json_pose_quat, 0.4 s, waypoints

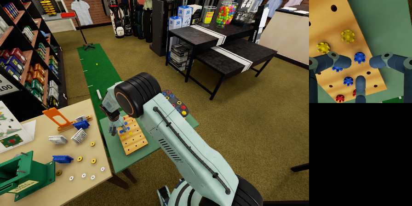R 487 279 48, -1 0 -100, 71 71 -1, 34, tips 0 -25 132, 22 12 133, -22 13 132. Base. Camera 45 184 773, 62 -22 -76, -34 -94 0
{"arm": {"position": [0.487, 0.279, 0.048], "rotation": [0.004, -0.383, -0.924, 0.003], "gripper": 0.034, "thumb": [0.000, -0.025, 0.132], "index": [0.022, 0.012, 0.133], "middle": [-0.022, 0.013, 0.132]}, "base": [0.000, 0.000, 0.000]}

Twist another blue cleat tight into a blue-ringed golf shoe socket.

{"arm": {"position": [0.486, 0.278, 0.015], "rotation": [0.004, -0.384, -0.923, 0.002]}}
